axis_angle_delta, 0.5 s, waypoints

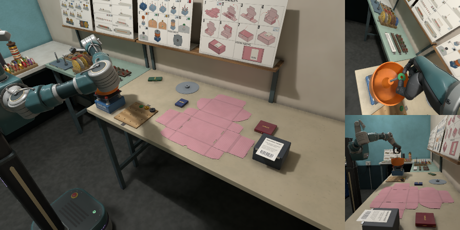R 518 -50 242, 1 0 -100, 75 67 1, 10, tips 18 29 107, 18 63 108, 6 45 63, -10 42 56, -22 42 51. Base. Camera -201 -1170 834, 60 53 -60, 61 -79 -9

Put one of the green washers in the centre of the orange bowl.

position: -0.1 0.1 -1.0; gripper: 0.0; thumb: -0.1 0.8 -0.4; index: 0.2 -0.9 -0.4; middle: 0.0 -0.1 0.0; ring: 0.0 0.0 0.0; little: 0.1 -0.1 0.1
base: 0.0 0.0 0.0
